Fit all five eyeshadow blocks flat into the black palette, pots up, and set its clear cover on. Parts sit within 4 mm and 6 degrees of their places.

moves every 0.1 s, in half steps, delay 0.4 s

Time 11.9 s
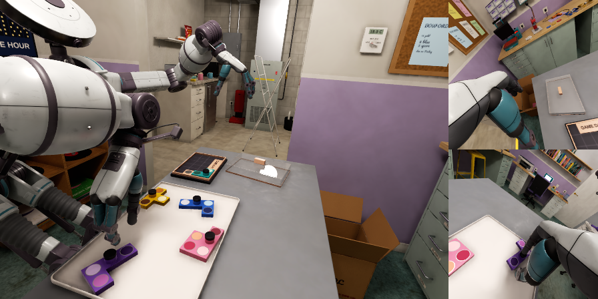C522 R449594340501600501476501403023t521527653i522588655m509554593e399517276 L511541492499600500400499505119t522514652i530370654m506370654e431538581

hold
hold
R500506500t500502500i500497500
R500514500499500499500t500505500i500494500
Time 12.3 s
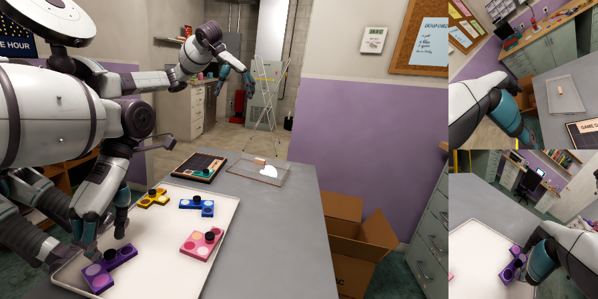C522 R446595333500600501468501405023t521527653i522588655m509554593e389519272 L511541492499600500400499505119t522514652i530370654m506370654e431538581

R499522501
R500524503t500504500i501494500e507518499
R501520501t500504500i501494500e504522496
R501512499t500504500i501494500e503516500
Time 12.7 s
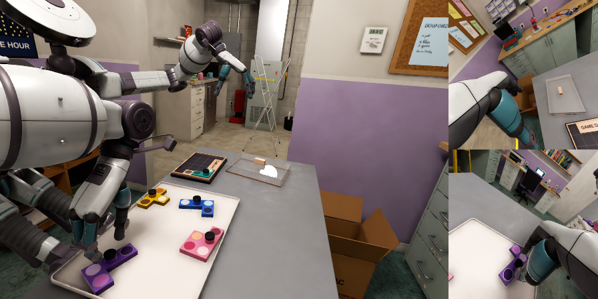C522 R446597333500600500468500405020t521529653i523585655m509554593e390519272 L511541492499600500400499505119t522514652i530370654m506370654e431538581

R499506499t500504500i501494500e499510499
Rt500504500i501494500
Rt500501499i500498499
Rt500505499i500495498m500500498
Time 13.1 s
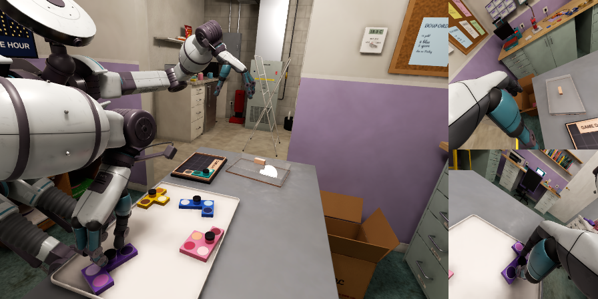C522 R446600333500600500468500405012t521534653i524579655m509554593e391522272 L511541492499600500400499505119t522514652i530370654m506370654e431538581

Rt501509498i501492497m500499496
Rt501510498i501491498
Ri502491498m500500496
R500498500m500500496
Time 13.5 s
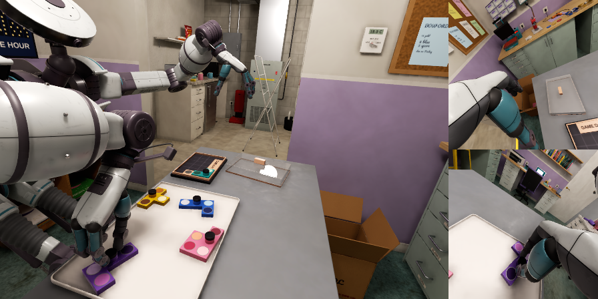C522 R446601333500600500468500405009t521535653i524576655m509554593e391524271 L511541492499600500400499505119t522514652i530370654m506370654e431538581

R500484500m500500496e497484503
R501466501i501491497m500500496e497468506
R504448513500504500500e507454513
R508444531500510500500m500500496e529444524
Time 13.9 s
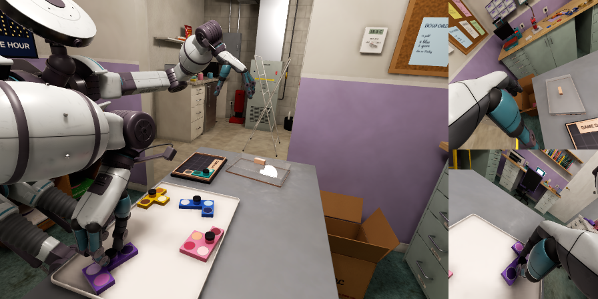C522 R446601333500600500468500405008t521536653i524575655m509554588e391524271 L511541492499600500400499505119t522514652i530370654m506370654e431538581

R515462558499518501500e567460538
R524480585499526501500t501510498m500501497e598468552
R529496608501532501500e618470573
R534500621501536501500e623464590
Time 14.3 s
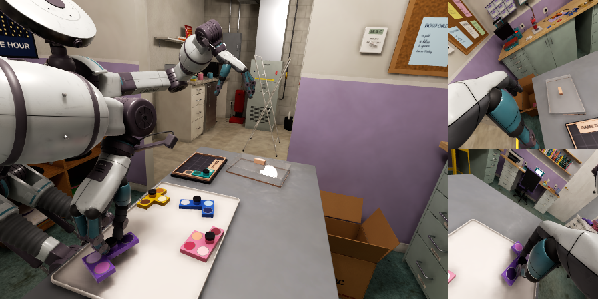C522 R446593335501600500466500406008t521536653i524575655m509554583e391517272 L511541492499600500400499505119t522514652i530370654m506370654e431538581

R535502628500538500500e619466597
R533500629500538500500e607474599
R533500629503538500500e595482600
R533502629503540500500e583486597
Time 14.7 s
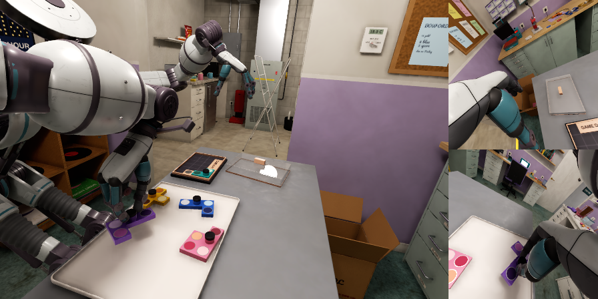C522 R452589354501600499448500415008t521536653i524575655m509555580e410509284 L511541492499600501400499504119t522514652i530370654m506370654e431538581

R533502629503540500500e576492599
R533502629503538500500e568498596
R533502629503538500500e561502594
R533502629501540499500e555506594
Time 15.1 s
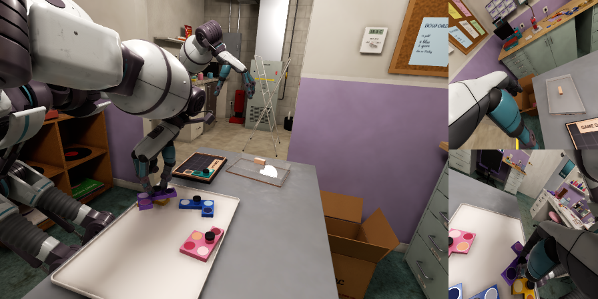C522 R459589381501600498426499432008t521536653i524575655m509555580e433503305 L511541492499600501400499504119t522514652i530370654m506370654e431538581

R535500628501540499500e548506593
R533502626503538500500e542510590
R531504615504534499500
R525506598503530497500
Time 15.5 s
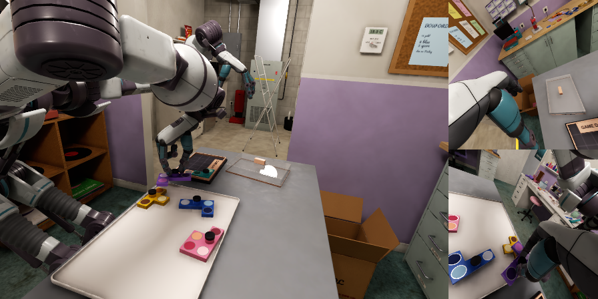C522 R466589409500600498410499456008t521536653i524575655m509555580e449501327 L511541492499600501400499504119t522514652i530370654m506370654e431538581

R517508570501522499500
R512508544503514500500
R505504520
hold
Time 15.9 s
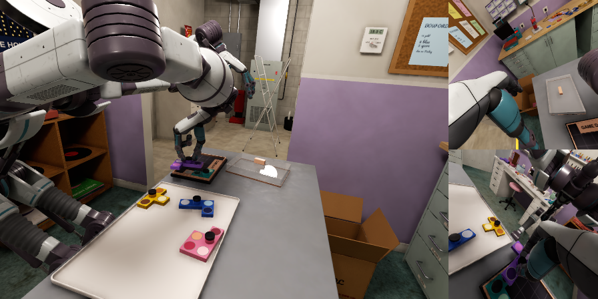C522 R473589434500600498402499482008t521536653i524575655m509555580e458503347 L511541492499600501400499504119t522514652i530370654m506370654e431538581

R501500499501500499500
hold
hold
hold
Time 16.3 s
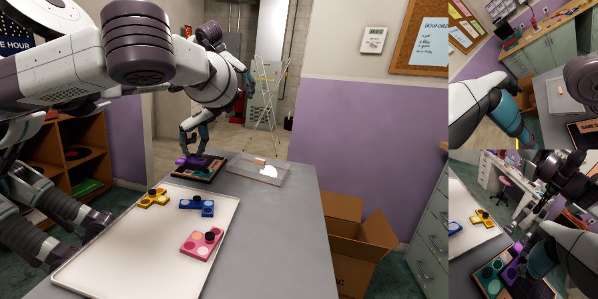C522 R475590442500600498400500490008t521536653i524575655m509555580e461505354 L511541492499600500400499505119t522514652i530370654m506370654e431538581

hold
R497510497503502500500
R494520497506506500500
R497526497
R499524499e501506499
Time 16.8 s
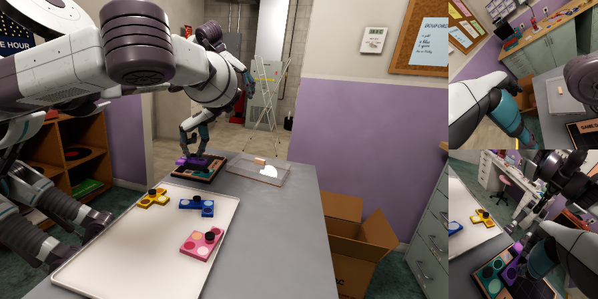C522 R475590442500600498400500490008t521536653i524575655m509555580e461505354 L511541492499600500400499505119t522514652i530370654m506370654e431538581

R500520500
R500514500
R500512500
R500510500
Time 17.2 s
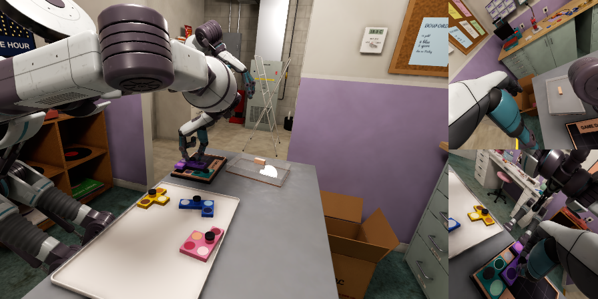C522 R474595442500600501400500493008t521536653i524575655m509555580e461507351 L511541492499600500400499505119t522514652i530370654m506370654e431538581

R499508499t502510498m500501499
R499504496
R499504496
hold
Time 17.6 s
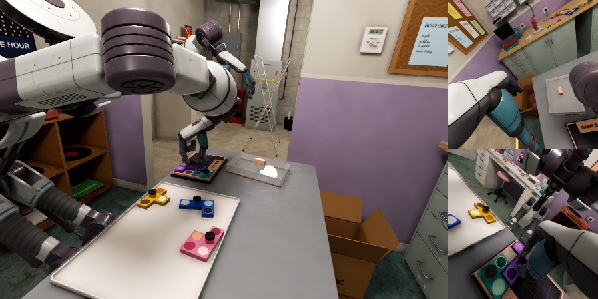C522 R474598442500600501400500493008t521536653i524575655m509555580e461509352 L511541492499600500400499505119t522514652i530370654m506370654e431538581

hold
hold
R500504500t502507498i501493498
Rt500502499i500498499
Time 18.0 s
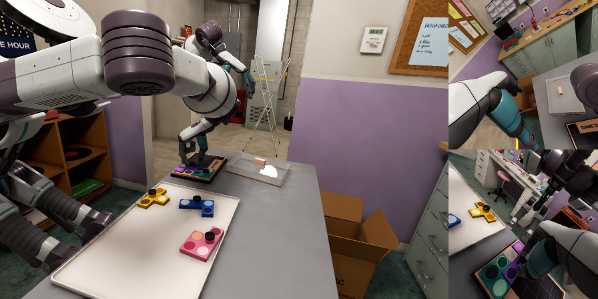C522 R474599441500600501400500493008t522536653i524575655m509556579e461509351 L511541492499600500400499505119t522514652i530370654m506370654e431538581

Rt500499500i500501500
hold
Rt500499500i500501500
R500500500i500501500
R500496500t500497500i499503500
R500492500t500494500i499508500m500499503
R500484500t500492500i498511500m500499504
R500478497t500495500i499508500m500499509
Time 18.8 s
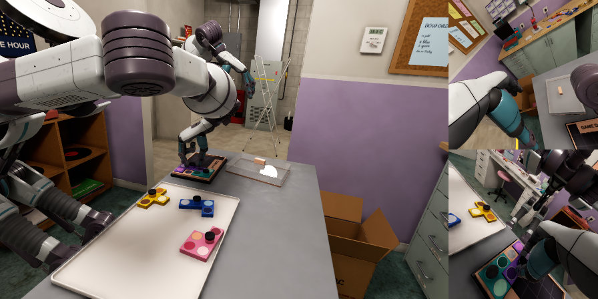C522 R474599441500600501400500493011t522534653i524577655m509556579e462509351 L511541492499600500400499505119t522514652i530370654m506370654e431538581

R502474487t500499500m500499509
R506474472m500500507
R514482445
R521494418500498500500m500500503e478494443
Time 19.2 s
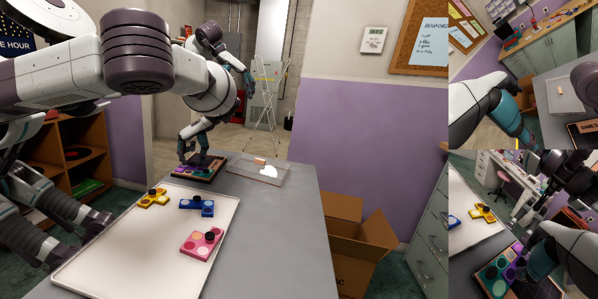C522 R474597441500600501400500493022t521528653i522586655m509555582e461509351 L511541492499600500400499505119t522514652i530370654m506370654e431538581

R527500396e471496430
R529500386499498501500e467502423
R529500380e464504423
R530500379497498500500e462502426
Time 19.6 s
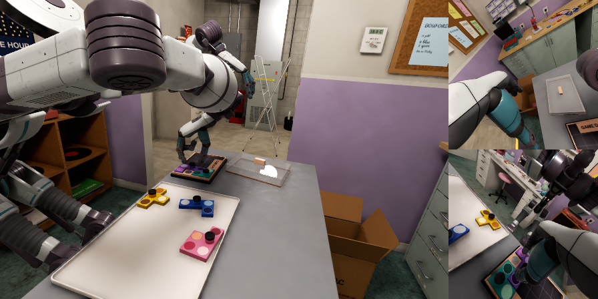C522 R477593430500600501400500492023t521528653i522588655m509554591e457506342 L511541492499600500400499505119t522514652i530370654m506370654e431538581

R530500379e460502430
R529500380499498499500e461508434
R532500380e460506439
R532502380497498500500e464506449
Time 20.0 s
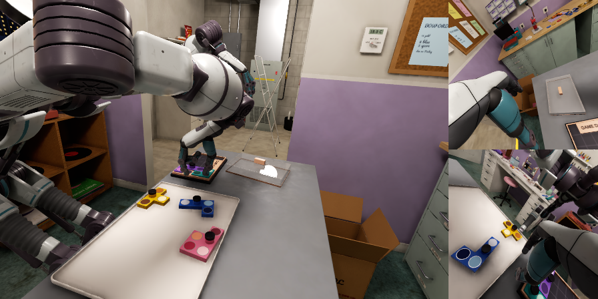C522 R482593408500600501400500491023t521528653i522588655m509554592e452507329 L511541492499600500400499505119t522514652i530370654m506370654e431538581

R530500379e465508453
R530500382497498500500e468512456
R527504393e472512463
R524508407499498499500e478510471
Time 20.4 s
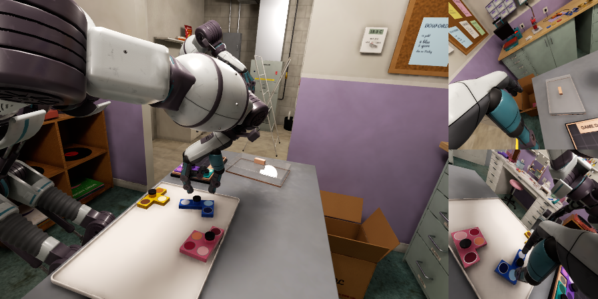C522 R488593381500600501400500490023t521528653i522588655m509554592e443508314 L511541492499600500400499505119t522514652i530370654m506370654e431538581

R518512435
R512510461496498499500
R506506483
hold
